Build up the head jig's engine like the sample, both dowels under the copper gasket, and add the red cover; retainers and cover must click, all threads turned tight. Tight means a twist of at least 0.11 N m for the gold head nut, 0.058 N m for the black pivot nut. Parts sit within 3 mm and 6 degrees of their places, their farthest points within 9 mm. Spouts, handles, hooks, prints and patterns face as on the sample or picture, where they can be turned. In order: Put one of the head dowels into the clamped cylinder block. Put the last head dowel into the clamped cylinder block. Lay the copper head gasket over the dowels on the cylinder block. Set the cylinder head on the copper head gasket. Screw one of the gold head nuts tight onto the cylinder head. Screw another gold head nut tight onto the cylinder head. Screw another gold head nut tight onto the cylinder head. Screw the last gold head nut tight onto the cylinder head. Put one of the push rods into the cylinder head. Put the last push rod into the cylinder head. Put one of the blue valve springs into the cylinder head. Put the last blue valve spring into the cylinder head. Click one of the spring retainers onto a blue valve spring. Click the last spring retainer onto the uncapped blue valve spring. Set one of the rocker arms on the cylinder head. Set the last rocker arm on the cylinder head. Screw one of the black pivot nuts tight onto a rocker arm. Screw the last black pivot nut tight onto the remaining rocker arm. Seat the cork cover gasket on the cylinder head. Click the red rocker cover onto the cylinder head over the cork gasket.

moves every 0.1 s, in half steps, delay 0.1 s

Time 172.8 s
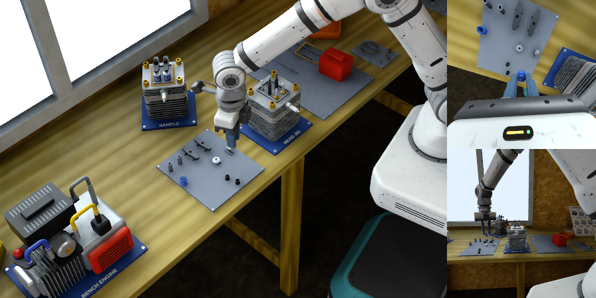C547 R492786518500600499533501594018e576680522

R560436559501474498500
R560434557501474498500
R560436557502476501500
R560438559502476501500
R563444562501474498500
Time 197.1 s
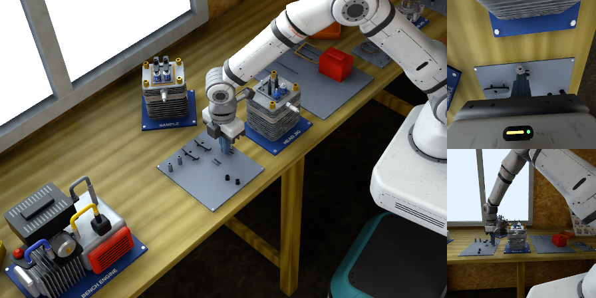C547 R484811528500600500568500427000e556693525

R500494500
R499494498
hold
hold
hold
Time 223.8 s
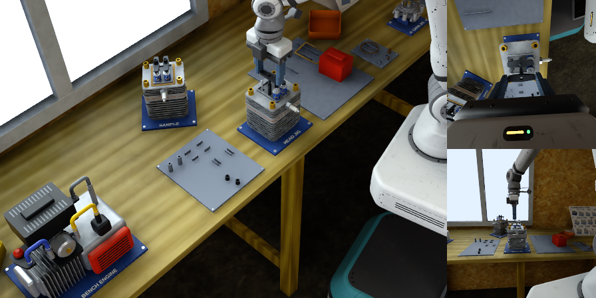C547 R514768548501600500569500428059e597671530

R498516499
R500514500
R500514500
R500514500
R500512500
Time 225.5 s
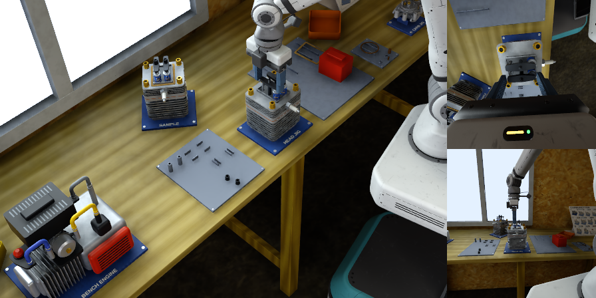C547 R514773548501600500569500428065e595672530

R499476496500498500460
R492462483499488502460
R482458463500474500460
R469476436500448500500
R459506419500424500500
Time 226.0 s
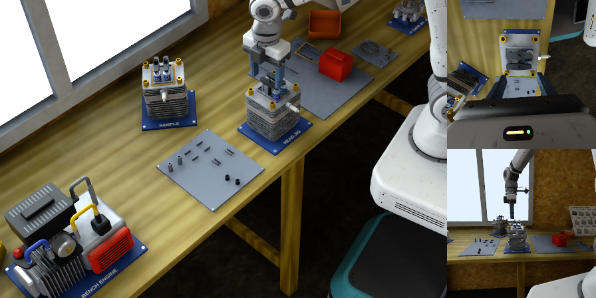C547 R510765540500600500583500444065e596671528

R458534417498414499500
R460554423498412499460
R465566429500412500466
R466572432499412502500
R467572434498410501500
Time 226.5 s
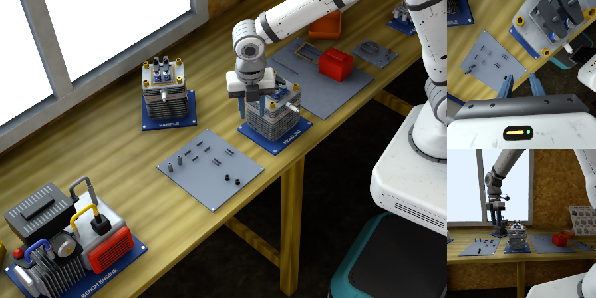C547 R499780520500600501598500522027e582676522

R467572436498410499500
R467574436500412500500
R469574436500414500500
R474570446499424502500
R480566461499438502500
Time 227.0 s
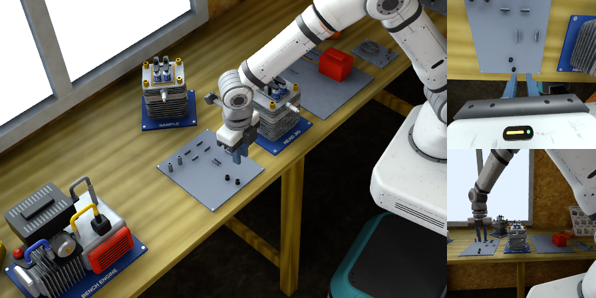C547 R491799503501600500553499585020e566686515

R489550480500464500500
R496532493498486499500
R501514498
R502504501
hold
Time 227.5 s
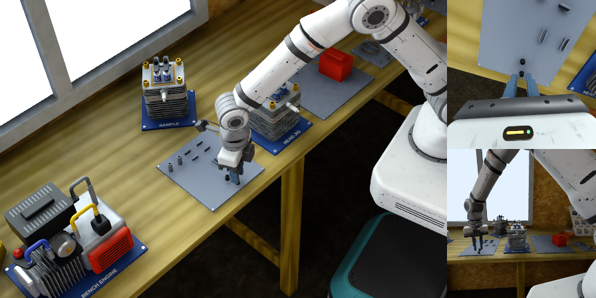C547 R490808500501600500538500593020e562690513

hold
R500508500
R500516500
R500520500
R500516500
hold
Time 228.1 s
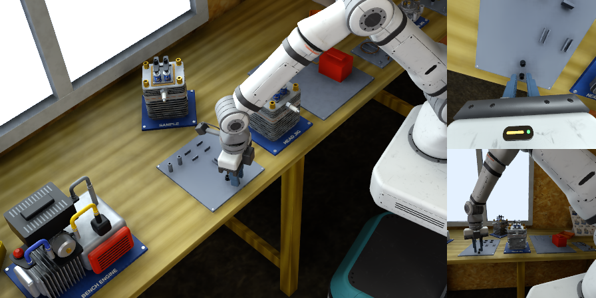C547 R490811500501600500538500593020e560691513

hold
R502500501500500500487
hold
R500500500
hold
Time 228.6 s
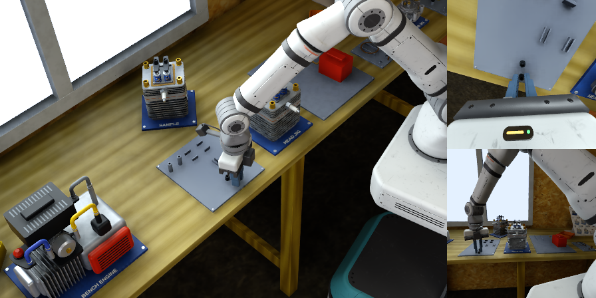C547 R490811500501600500538500593010e560691513

hold
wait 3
R501486502500498500500
R504472507500490500500
R512452522500462500500
R522440538500432500500
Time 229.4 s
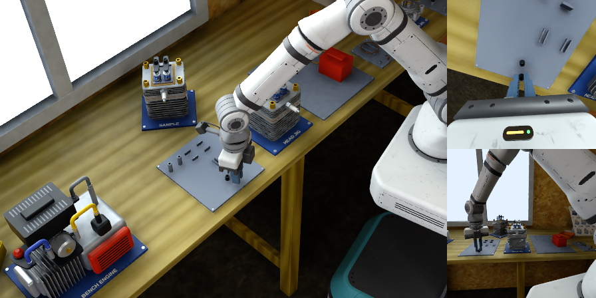C547 R491808502501600500532500595009e563688514

R529434550500410500500
R532434555500398500500
R531434557500394500500
R531434557502394501500
R533436558502392501500
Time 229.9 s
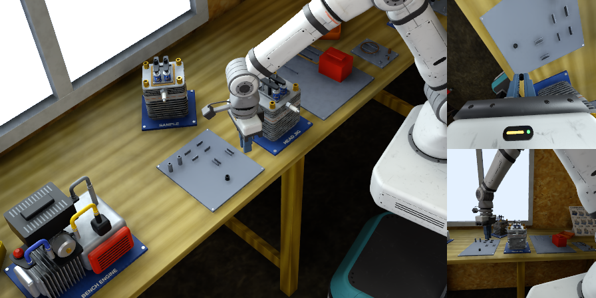C547 R498790516500600499448501585009e578679521

R533436558500392500500
R531436557500392500500
R531436557500392500500
R532438560502392499500
R534440562502394499500
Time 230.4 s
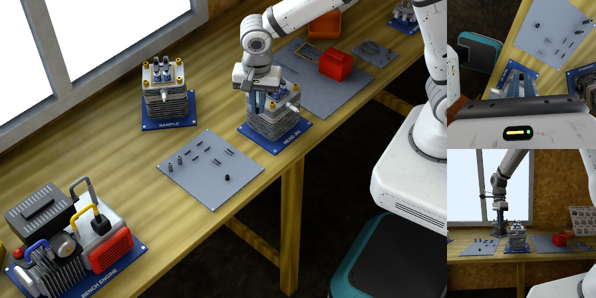C547 R507773531500600499400500502009e592672526

R536444563500394500500
R537452565500394500500
R538474568502400501500
R535498565502414501500
R523516542501446498500
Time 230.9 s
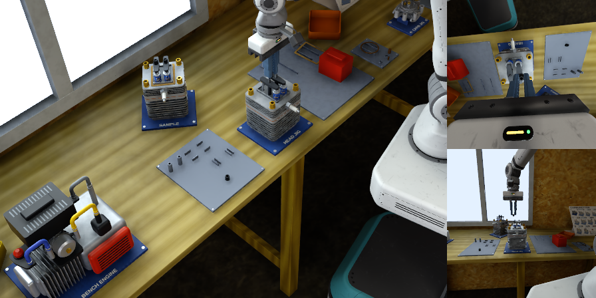C547 R516761549500600500440500420009e603670529

R509524519501478498500
R501518504
hold
hold
hold
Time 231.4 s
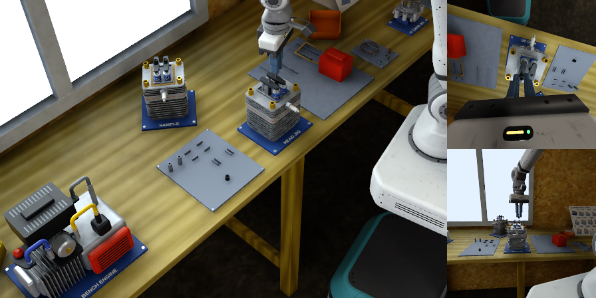C547 R519765553501600500454500411009e602670530

R498504499
R500510500
R500514500
R500512500
R500510500
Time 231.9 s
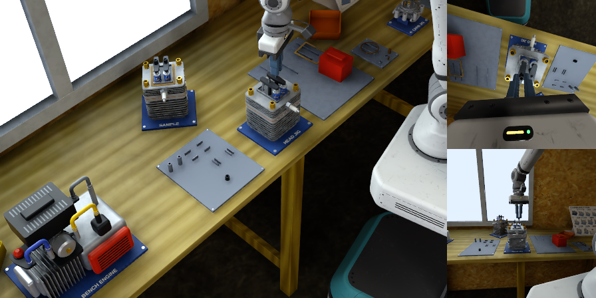C547 R518767553501600500454500411009e601670530

R500510500499508502500
R500506500499548502500
R500502500500592500500
R500502500501614498500
R500502500500620500500
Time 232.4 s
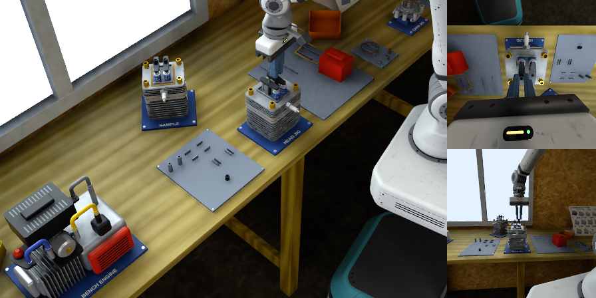C547 R519769553500600500420500440009e600670530

R500502500500622500500
R500502500500620500500
R500502500500620500500
R500502500500620500500
R500502500500620500500
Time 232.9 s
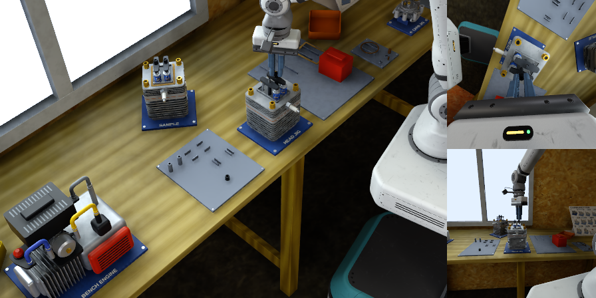C547 R519769553500600500411500546009e601670530

R500502500500620500500
R500502500500620500500
R501502498500620500500
R501502498500620500500
R501502498498620499500
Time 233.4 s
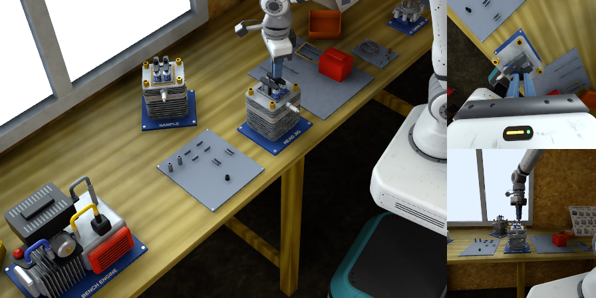C547 R519769553500600500501500600009e601670530

R501502498498620499500
R501502498500620500500
R501502498500620500500
R501502498500620500500
R501502498500620500500
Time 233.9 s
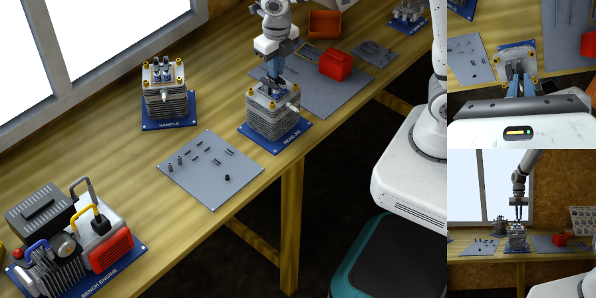C547 R519769553500600500590500543009e600670530

R501502498500620500500
R501502498498620499500
R501502498499620502500
R500502500500620500500
R500502500500620500500
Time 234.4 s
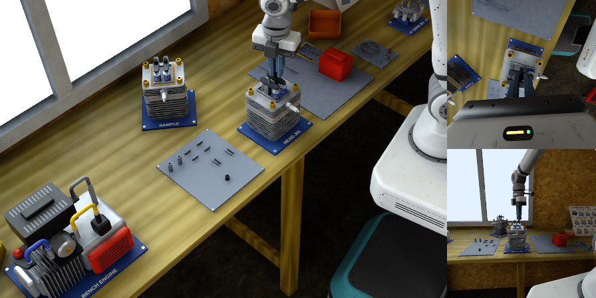C547 R519769553500600500579500439009e600670530

R500502500500620500500
R500502500500610500500
R500502500500570500500
hold
R500502500500504500500
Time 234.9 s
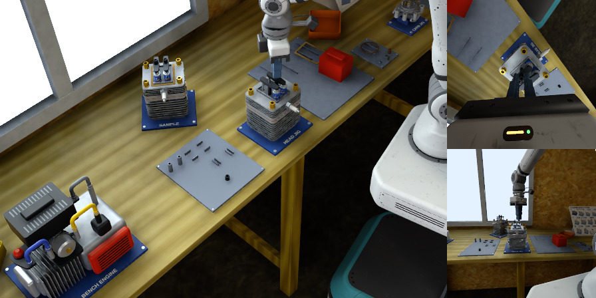C547 R519769553501600500505500400009e600670530

hold
R500502500500500500505
hold
hold
hold
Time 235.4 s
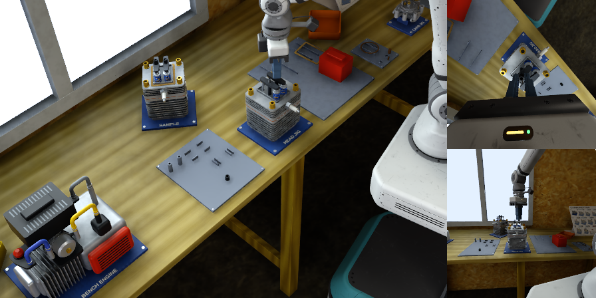C547 R518769553501600500504500400014e600670530

R501500498500490500500
R501498498500450500500
R500498500500408500500
R500498500500386500500
R500500500500382500500
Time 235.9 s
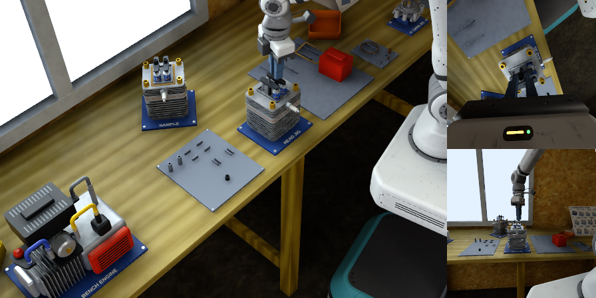C547 R518769553501600500557500418014e600670530

R500500500500382500500
R500500500500382500500
R500500500498382499500
R500500500498382499500
R500500500500382500500
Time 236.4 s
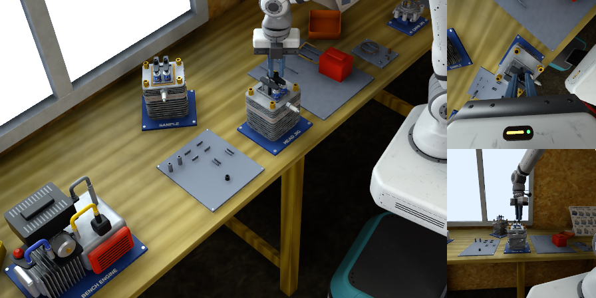C547 R518769553500600500599500513014e600670530

R502498501500382500500
R502498501500384500500
R500500500500384500500
R500500500500382500500
R500500500500382500500
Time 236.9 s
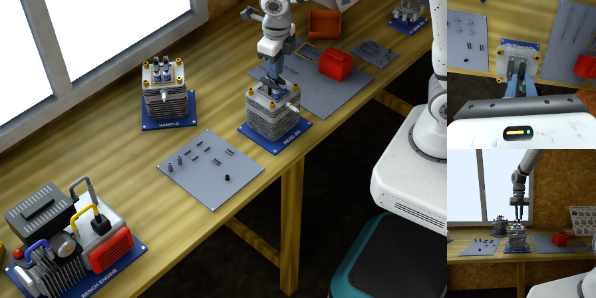C547 R519769553500600500535500594014e600670530

R500500500500382500500
R500500500500382500500
R500498500500382500500
R500498500500382500500
R500500500500382500500
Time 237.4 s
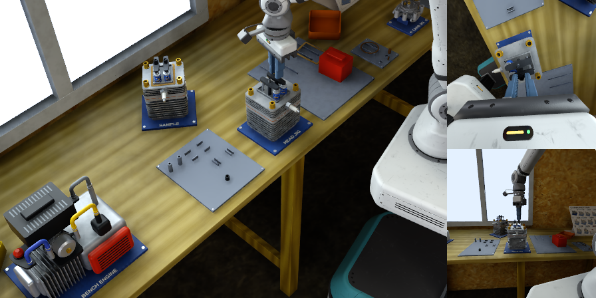C547 R519769553500600500433501574014e600670530

R500500500500382500500
R500500500500382500500
R500498500500382500500
R500500500499382502500
R500500500499392502492
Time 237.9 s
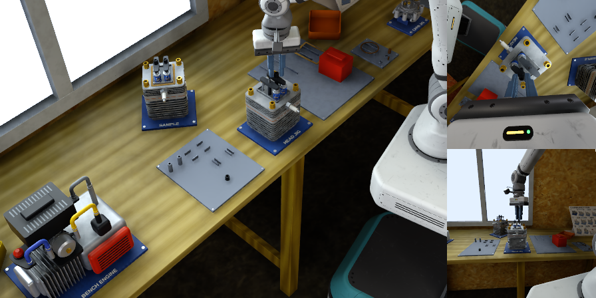C547 R518769553500600500403500474014e600670530

R500500500500432500500
R500498500500474500500
hold
hold
hold
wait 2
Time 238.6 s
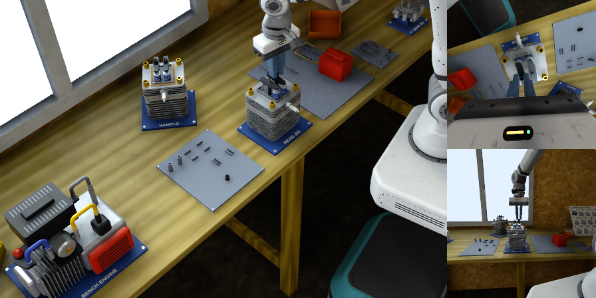C547 R519769553500600500416500446009e600670530

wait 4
R498498499500548500500
R498498499500596500500
R498498499500616500500
R498498499500618500500
R498498499500620500500
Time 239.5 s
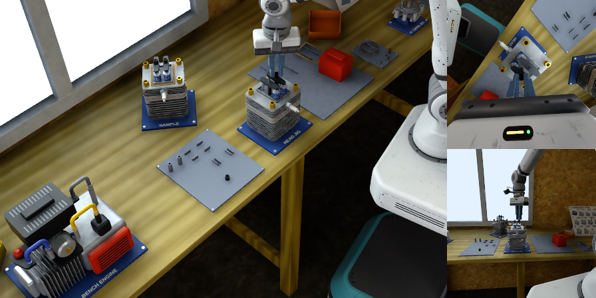C547 R519769553500600500402501520009e600670530

R498498499500620500500
R500498500500618500500
R500498500500618500500
R500498500500618500500
R500498500500618500500
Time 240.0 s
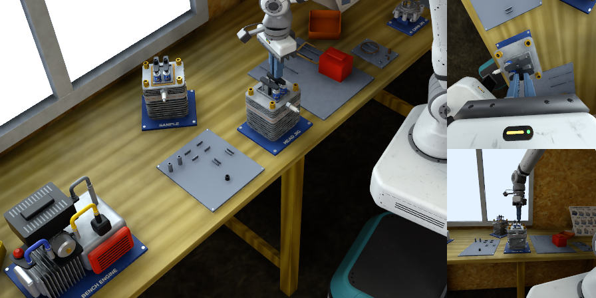C547 R518769553500600500473500596009e600670530

R501498498500618500500
R501498498500618500500
R501498498500618500500
R501498498500618500500
R501498498500618500500
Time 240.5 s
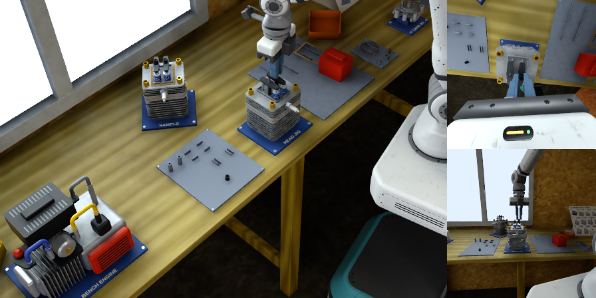C547 R518769553500600500573500568009e600670530

R499498498500618500500
R499498498500618500500
R499498498500618500500
R499498498499618502500
R499498498499616502500
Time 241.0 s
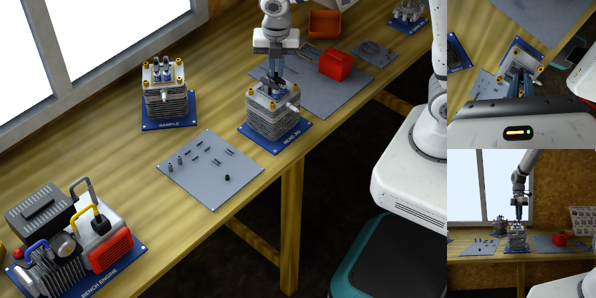C547 R519769553501600500594500466009e600670530

R499498498499616502500
R499498498498618499500
R499498498499618502500
R499498498499610502505
R499498498499570502500
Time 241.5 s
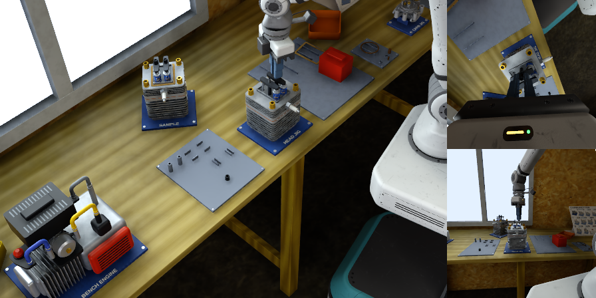C547 R518769553500600500516500401013e600670530

R500498500500526500500
hold
R500500500500492500500
R500500500500452500500
R500500500500408500500
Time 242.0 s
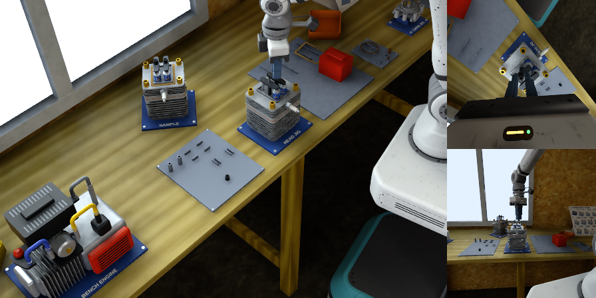C547 R518769553500600500519500402014e600670530

R500500500500386500500
R500500500500382500500
R500500500500382500500
R502500501500382500500
R502500501500382500500
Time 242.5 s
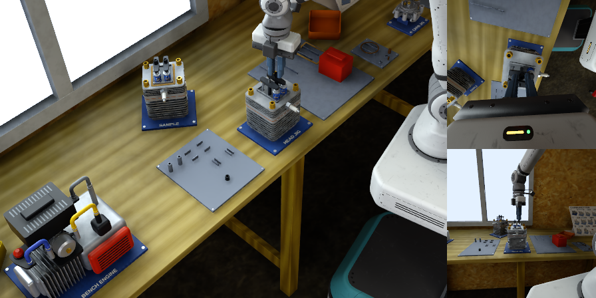C547 R518769553500600500595500470014e601670530

R500500500500382500500
R500500500501382498500
R500500500501382498500
R500498500500382500500
R500498500500382500500
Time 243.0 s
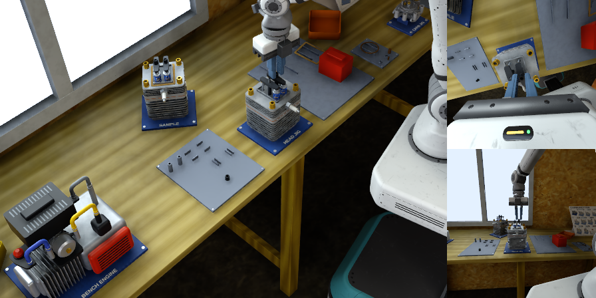C547 R518769553500600500571500571014e600670530

R500500500500384500500
R500500500500384500500
R500500500500382500500
R500500500500382500500
R500500500500382500500
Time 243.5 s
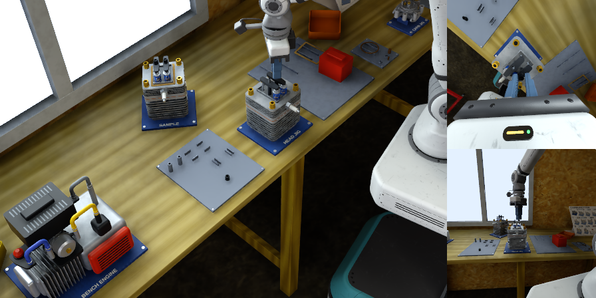C547 R518769553500600500470500595014e600670530

R500500500500382500500
R500498500500382500500
R501498498500382500500
R500500500500382500500
R500500500500382500500
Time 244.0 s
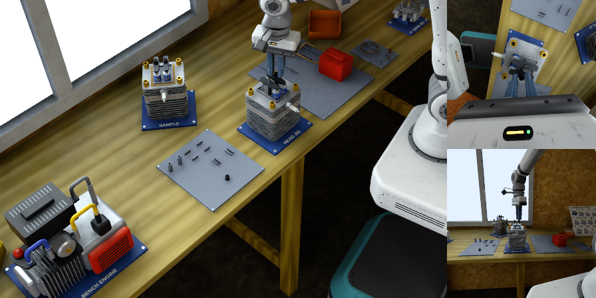C547 R518769553500600500402501517014e600670530

R500500500500382500500
R500500500500390500492
R500500500500432500500
R500500500500476500500
R500500500499496502500
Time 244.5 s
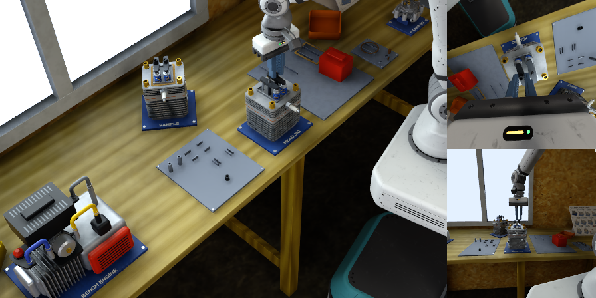C547 R519769553501600500416501446010e600670530

hold
hold
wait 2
R498500499500548500500
R498500499500598500500
R498500499500618500500
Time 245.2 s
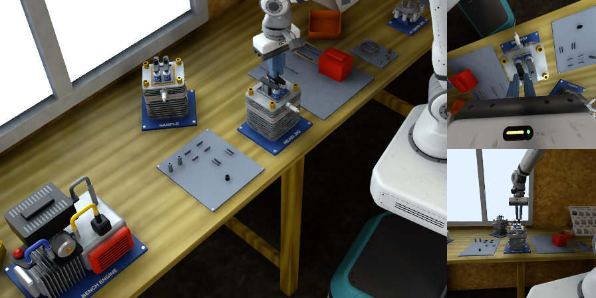C547 R519769553500600500406500467009e600670530

R498500499500620500500
R498500499500620500500
R500500500500618500500
R500500500500618500500
R500500500500620500500
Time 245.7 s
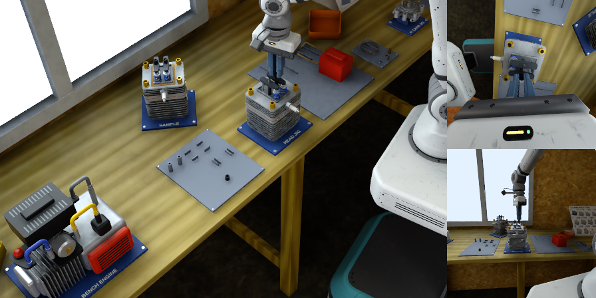C547 R518769553500600500427500568009e600670530

R500500500500618500500
R500500500500618500500
R501500498500618500500
R501500498500618500500
R501500498500618500500
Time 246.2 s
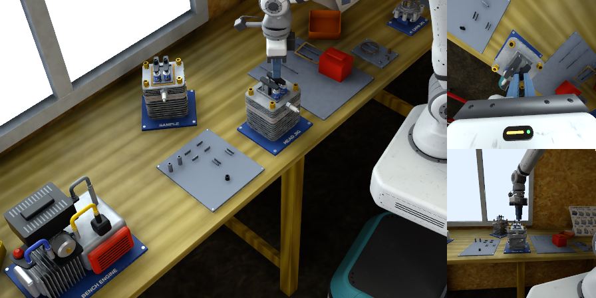C547 R518769553500600500527500596009e600670530

R501500498500618500500
R501500498500618500500
R499500498500618500500
R499500498500618500500
R499500498499618502500
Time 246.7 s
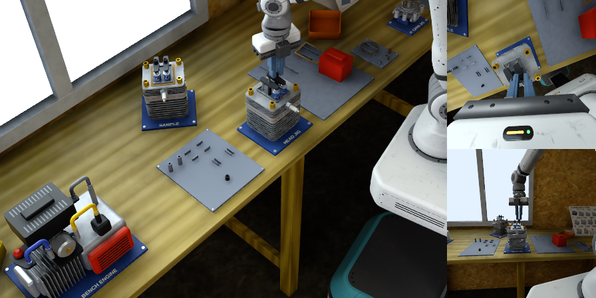C547 R519769553501600500598499520009e600670530

R499500498499618502500
R499500498499618502500
R499500498500616500500
R499500498500616500500
R499500498499618502500
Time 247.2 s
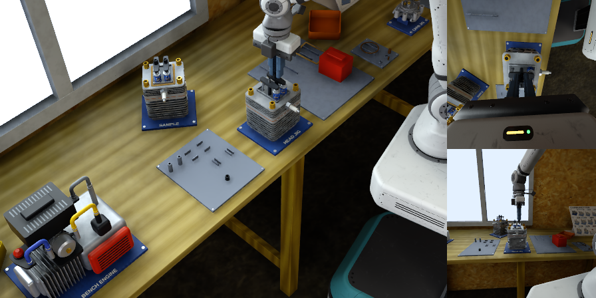C547 R519769553501600500563500423009e600670530

R499500498499610502505
R499500498500570500500
R498498499498526499500
hold
R500500500499492502500
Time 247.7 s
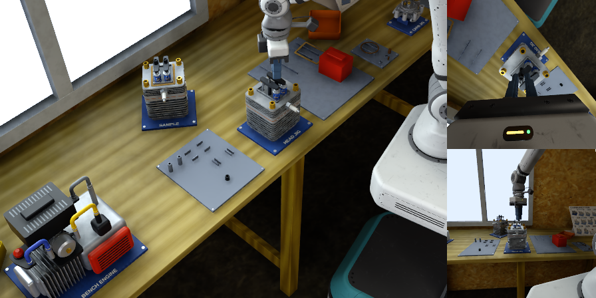C547 R518769553501600500504500400014e600670531

R500500500500452500500
R501500498500412500500
R500500500500392500500
R502500501500388500500
R500500500500386500500
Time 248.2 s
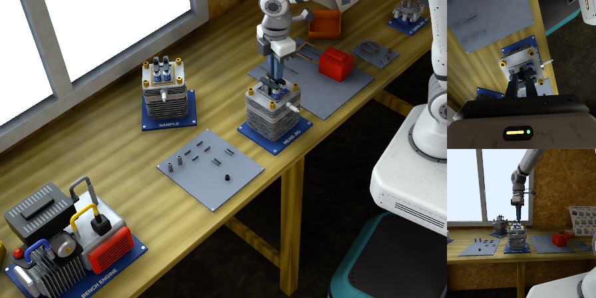C547 R518769553500600500563500423014e600670530

R500500500500386500500
R500498500500386500500
R500498500500388500500
R500500500500388500500
R500500500500386500500
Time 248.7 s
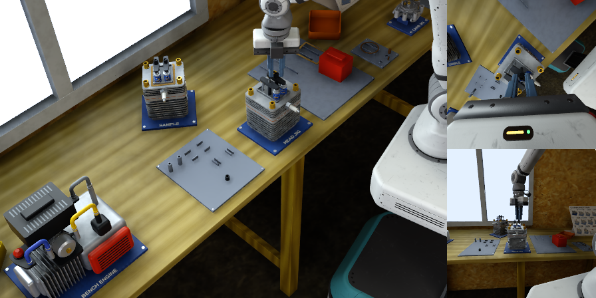C547 R518769553500600500599500516014e600670530

R502500501500386500500
R500500500500388500500
R500500500500388500500
R500500500500388500500
R500500500500386500500
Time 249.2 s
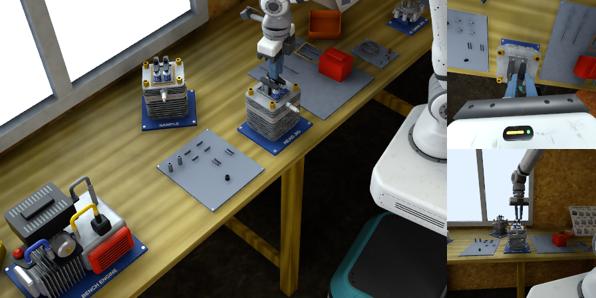C547 R518769553500600500535500594014e600670530

R500500500500386500500
R500500500500388500500
R500498500500388500500
R500498500500386500500
R500500500502394501492
